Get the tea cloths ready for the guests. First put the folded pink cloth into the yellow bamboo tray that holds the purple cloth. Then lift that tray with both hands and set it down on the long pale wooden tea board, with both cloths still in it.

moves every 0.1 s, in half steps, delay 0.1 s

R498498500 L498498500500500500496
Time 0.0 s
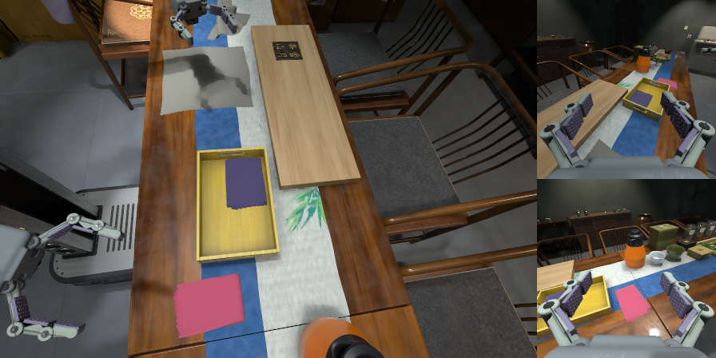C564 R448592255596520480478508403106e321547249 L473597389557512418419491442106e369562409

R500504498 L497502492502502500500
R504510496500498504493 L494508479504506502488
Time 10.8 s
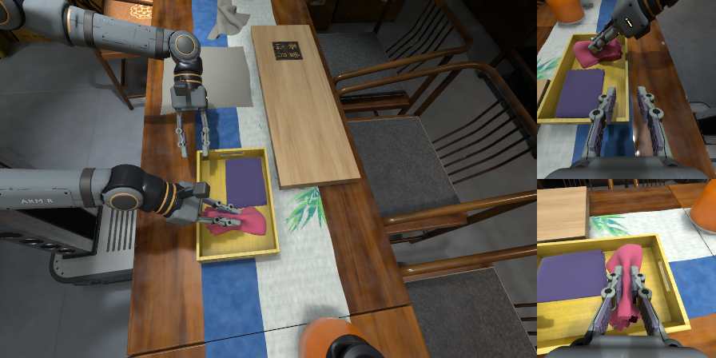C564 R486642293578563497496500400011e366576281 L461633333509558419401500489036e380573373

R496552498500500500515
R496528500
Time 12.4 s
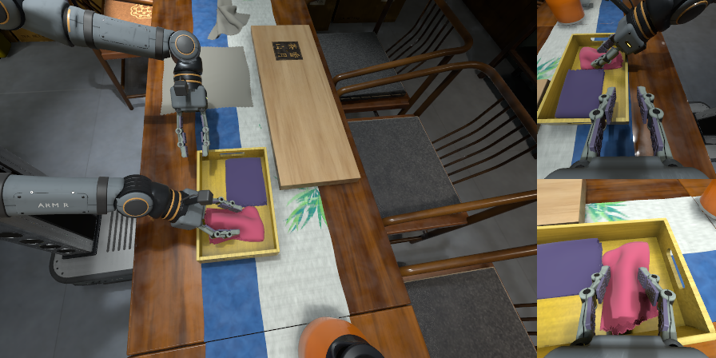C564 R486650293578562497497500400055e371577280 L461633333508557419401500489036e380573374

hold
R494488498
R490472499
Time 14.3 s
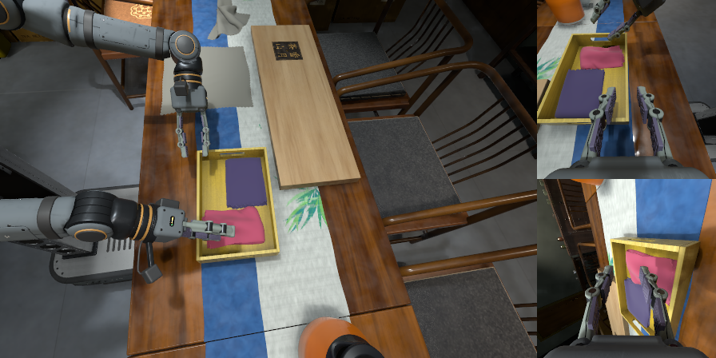C564 R480634281580560504440579510044e357576268 L461633333508557419401500489036e380573374

R494498473590562503500
R494498473590562505500
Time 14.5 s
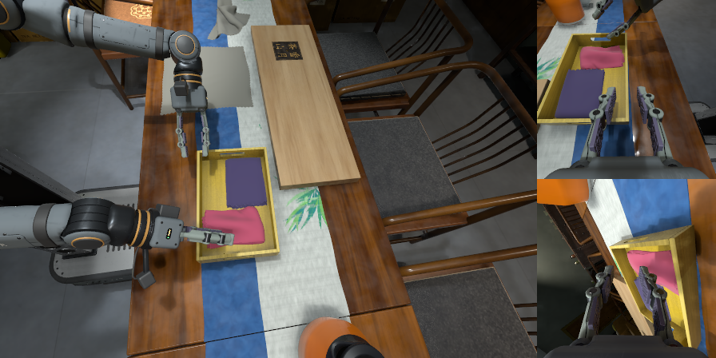C564 R480634279580559505444573540040e357576265 L461633333508557419401500489036e380573374

R494498473590562505500
R494496473590560505496
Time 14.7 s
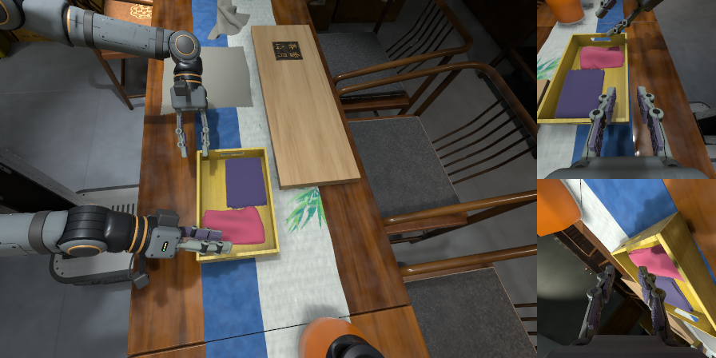C564 R480634277581559506452559565040e357576263 L461633333508557419401500489036e380573374

R496496476584556505500
R496496480574548506500
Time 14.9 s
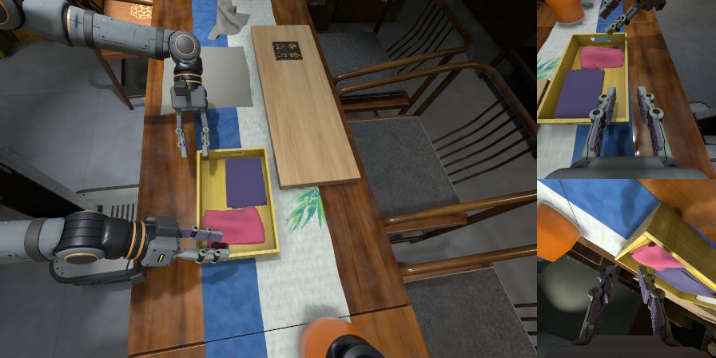C564 R479634274581558507465539585036e356575260 L461633333508557419401500489036e380573374

R495498484558538504500
R497498488542526503500
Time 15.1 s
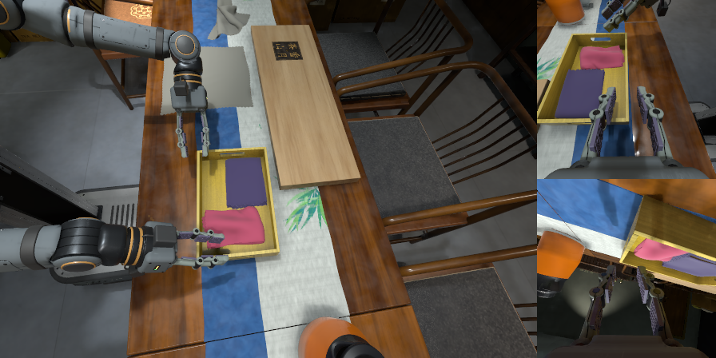C564 R479634273581558508478519596036e356575258 L461633333508558419401500489036e380573374

R496498494524516502500
hold
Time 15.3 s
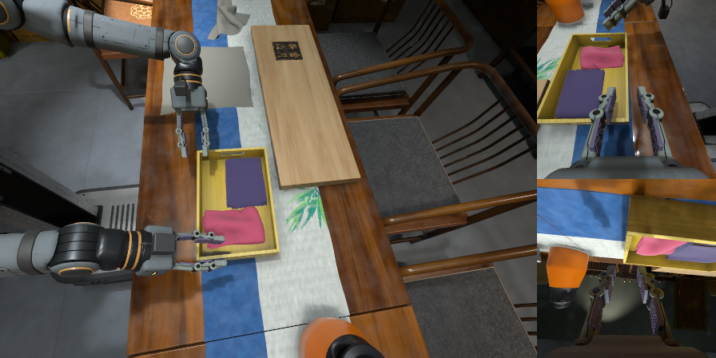C564 R479634271581557509486505599036e356574256 L461633333508558419401500489036e380573374

hold
hold
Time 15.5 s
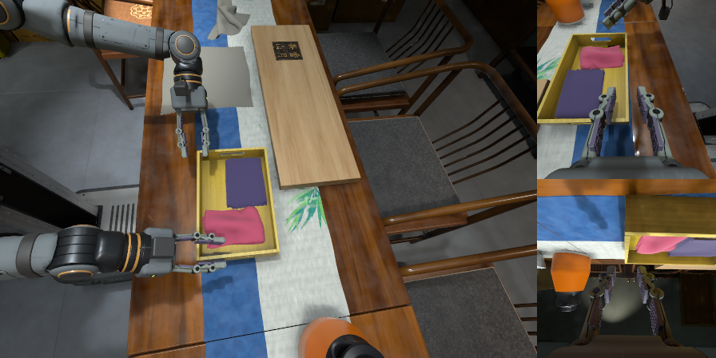C564 R479634271581557509489500599036e356574255 L461633333508558419401500489036e380573374

hold
R504508500 L498510494
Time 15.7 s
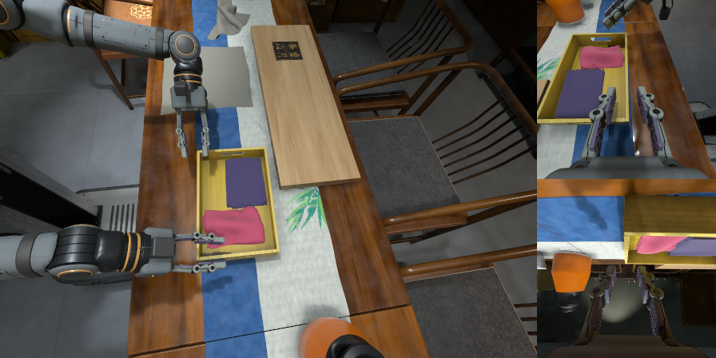C564 R479634271581557509490500599036e356574256 L461633333508558419401500489036e380573374

R512520501 L499522488
R522536504 L500540476
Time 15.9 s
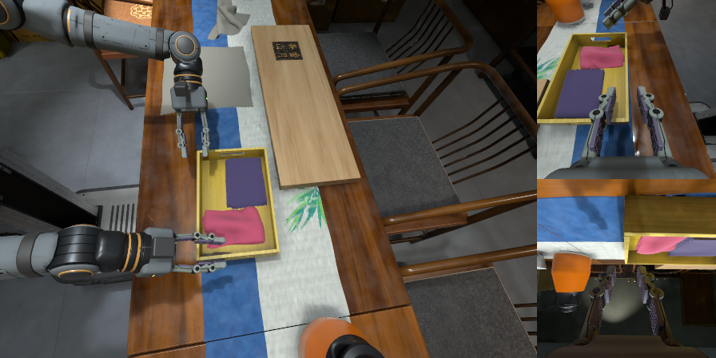C564 R479634271581557509490500599036e356574256 L461634333508558419401500489036e380573374

R528548504500500500496 L502552470500500498496
R532554504 L502556468
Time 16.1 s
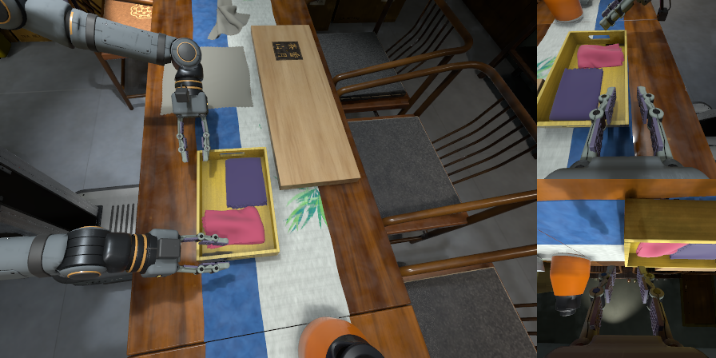C564 R481637271581557509489500599036e358575257 L461637331508557419401500490036e381572373

R528552504500500500493 L500554470500500500494
R522542504 L500544476
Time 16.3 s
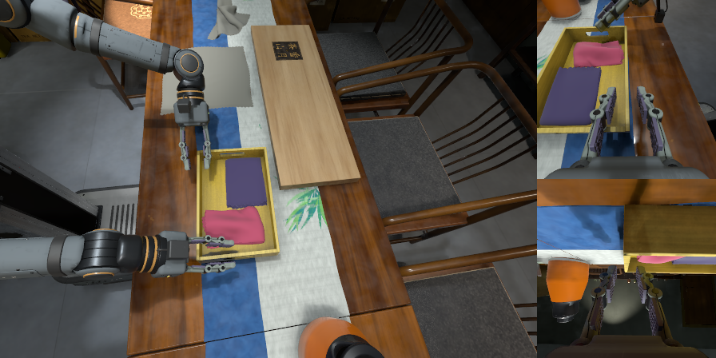C564 R484642271581557509489500599030e362576258 L462642328509557418401500490031e385571373

R516532503 L500534480
R508520503 L499520488
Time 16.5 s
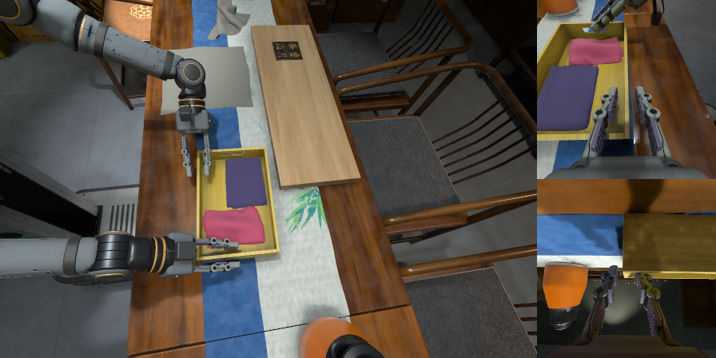C564 R486646272582557509489500599029e366576260 L462646326508557418401500490030e388569372

R504508502 L498510494
hold
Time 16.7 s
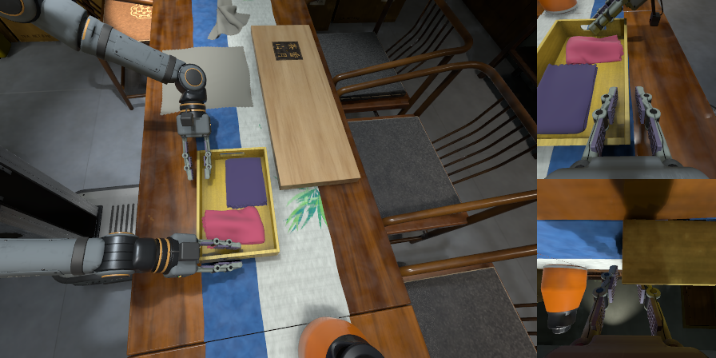C564 R487648272582557509489500599029e368576261 L462648325508557418401500490030e391568372

R498498500500500500471 L498498502500500498470
hold
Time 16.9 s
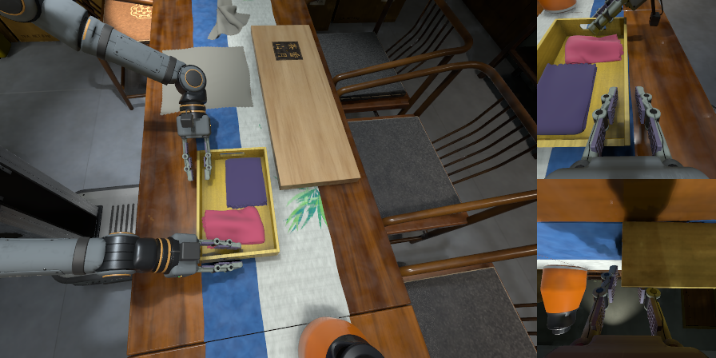C564 R487648272581557509489500599029e369576261 L462648324508557418401500490029e391567372

hold
hold
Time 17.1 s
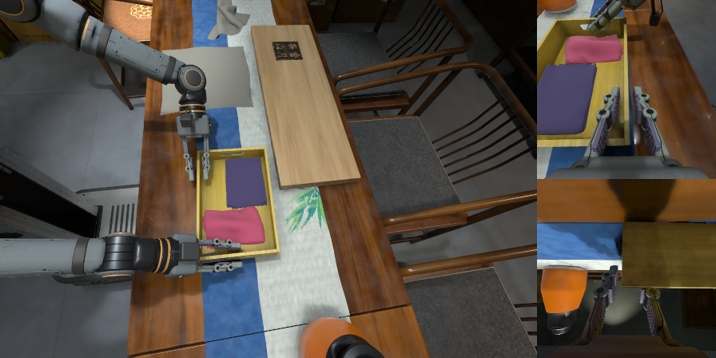C564 R487648272581557509489500599025e369576261 L462648325508557418401500490017e391567372

hold
hold
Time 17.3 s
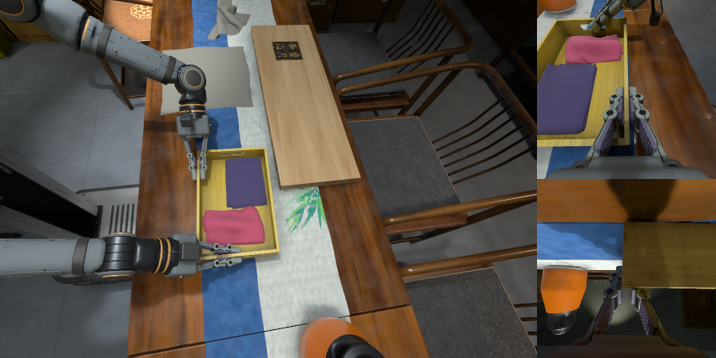C564 R487648272581557509489500599007e369576261 L462648325509557418401500490007e391568372

L498498500
hold
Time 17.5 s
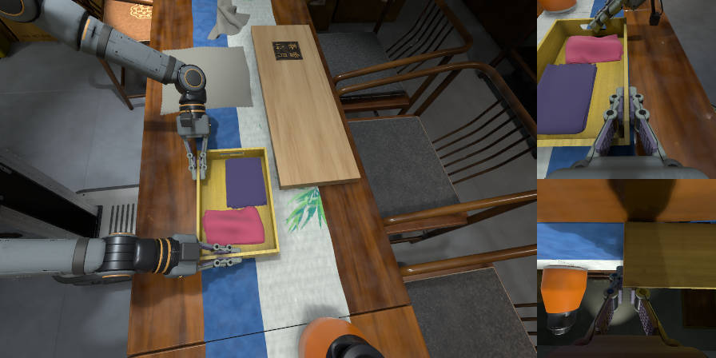C564 R487648272581557509489500599007e369576261 L462648325509557418401500490006e391568372

R500496502 L500496500
R504486506 L502488502500498500500
R507474511 L506476506
R515456517500498500500 L511458513
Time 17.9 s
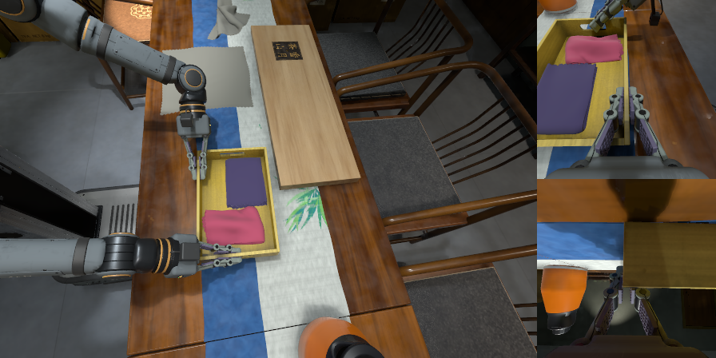C564 R487648272581558509489500599007e369576261 L462648325509557418401500490006e391568372

R520444526500496498500 L515444519500498500500
R533436537500494498500 L524436530500494500500
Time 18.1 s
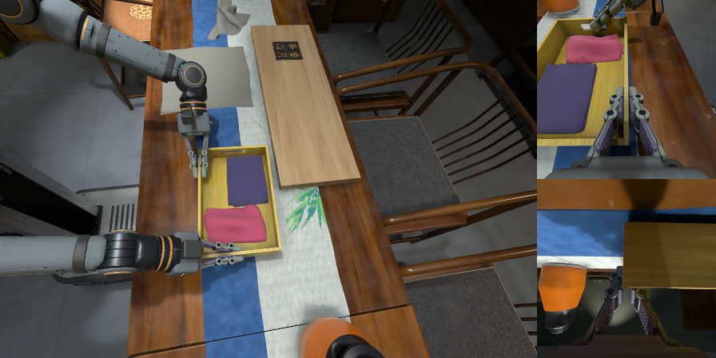C564 R488645273581558509489500599007e369577261 L463646325509557418401500489006e389569372

R546436548500492498500 L531436539500492500500
R563446563502490498500 L544446552500490500500
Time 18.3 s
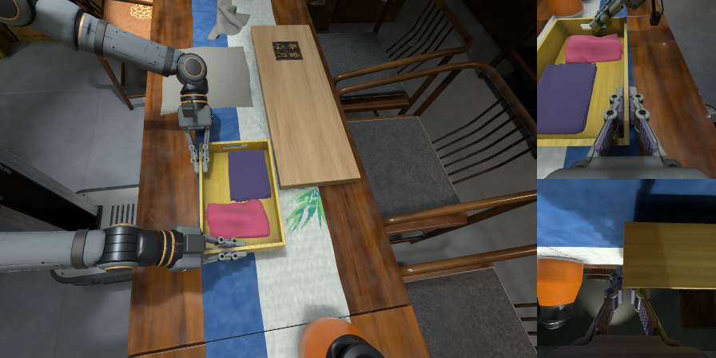C564 R491639276581558510487501599007e370577263 L465640328510557419401500487006e386570373

R575460572502488498500 L553460560500490500500
R582470581502488498500 L561470567500488498500
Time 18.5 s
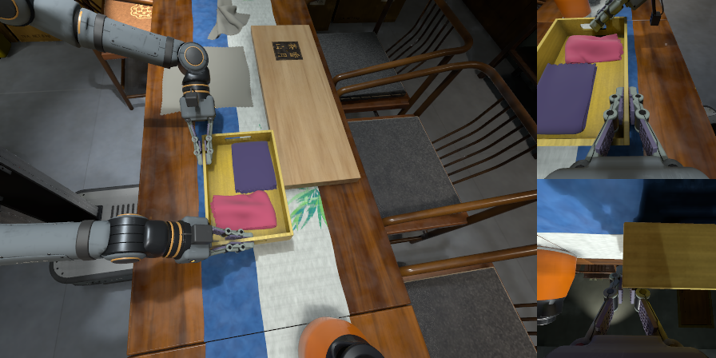C564 R497635281581558512485501599007e375577266 L469635332513557419401500484006e388569375

R584474583502488500500 L563474569500488498500
R580474582502488500500 L561476569500488498500
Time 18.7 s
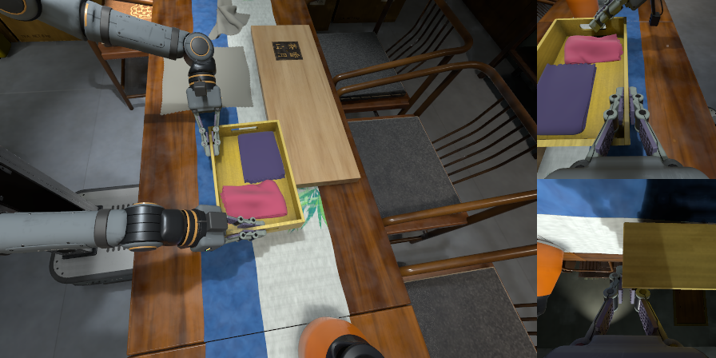C564 R502634285581557515482500598007e378577268 L473634336515557419402499482007e390569377

R576476578502488500500 L557476565502488498500
R567478569502490500500 L550480558502490498500
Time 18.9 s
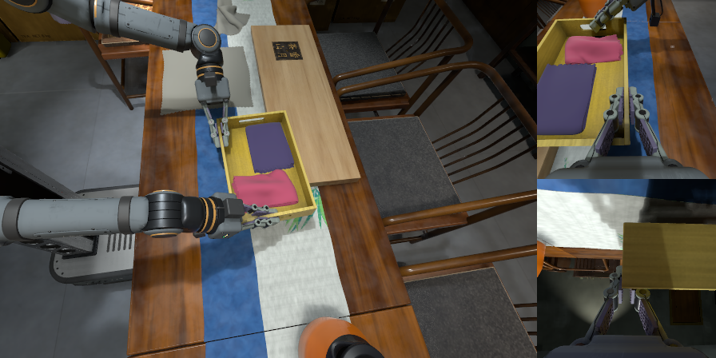C564 R509632292580558517478501598007e385576272 L478632341518557420402499478007e394566380

R558482559502490500500 L542482547502492498500
R543484545 L531486537502494500500
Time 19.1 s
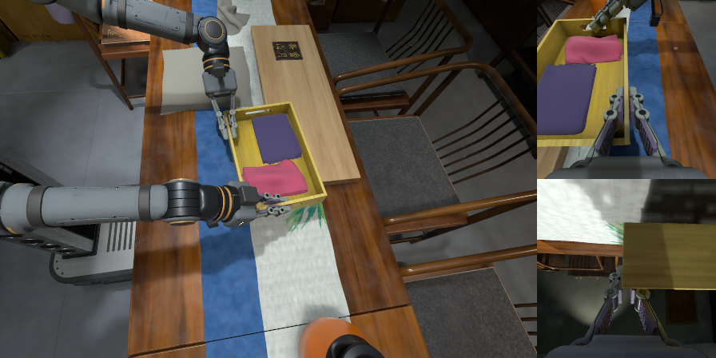C564 R515631298579557520475500597007e392574275 L483631347520557420403500475007e397564383

R530488532 L522488526502496500500
R515490519500498500500 L513492515
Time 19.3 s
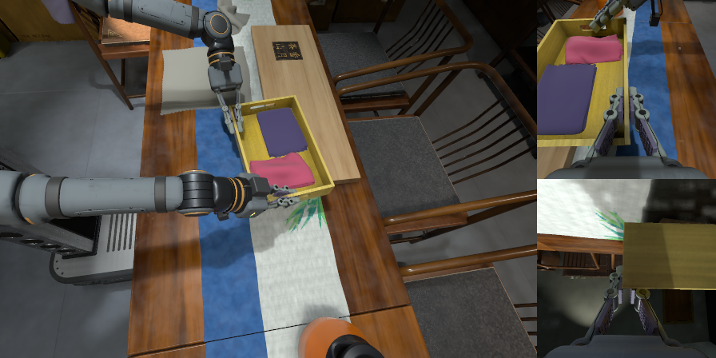C564 R520630302579558522473500596007e397572277 L486630350522557421404500473007e400561385

hold
hold
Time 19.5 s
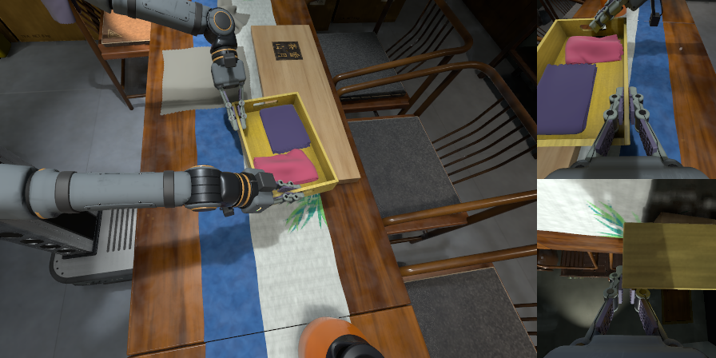C564 R522629304579558523472500596007e400571278 L488629352523557421404499472007e402560386

hold
hold
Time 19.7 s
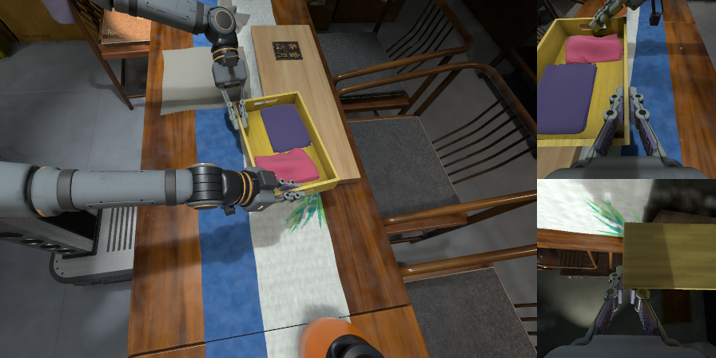C564 R522629304579558522472501596007e400570279 L488629352523557421404499472007e403559386

L496496498
hold
Re502506498 Le496510498
R496496500
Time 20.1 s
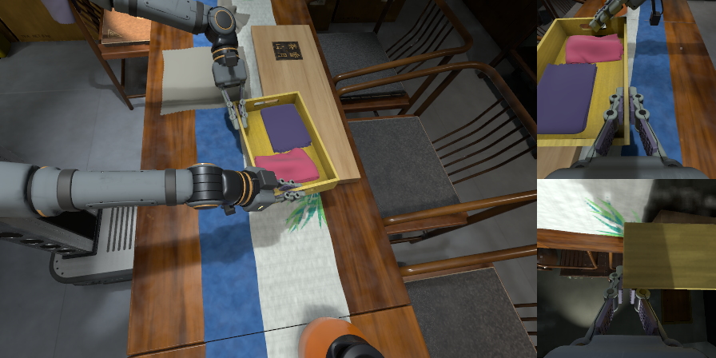C564 R522629305579558522472501596007e400570279 L488629352523557421404499472006e403559386

Re498518498 Le490526497
Re498520500 Le490528497
